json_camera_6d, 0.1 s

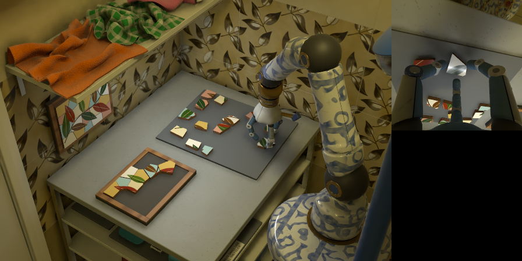R 228 27 1771, 1 76 65, -77 42 -48, 44, tips 0 -31 146, 26 15 146, -26 15 146. Base. Camera 1206, -1 -76 -65
{"arm": {"position": [0.228, 0.027, 1.771], "rotation": [0.642, 0.492, -0.589, -0.767, 0.424, -0.482], "gripper": 0.044, "thumb": [0.000, -0.031, 0.146], "index": [0.026, 0.015, 0.146], "middle": [-0.026, 0.015, 0.146]}, "base": [0.000, 0.000, 0.000]}

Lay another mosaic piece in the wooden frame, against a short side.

{"arm": {"position": [0.228, 0.034, 1.776], "rotation": [0.640, 0.493, -0.590, -0.769, 0.421, -0.482], "gripper": 0.042, "thumb": [0.000, -0.029, 0.146], "index": [0.024, 0.014, 0.146], "middle": [-0.024, 0.014, 0.146]}, "base": [0.000, 0.000, 0.000]}
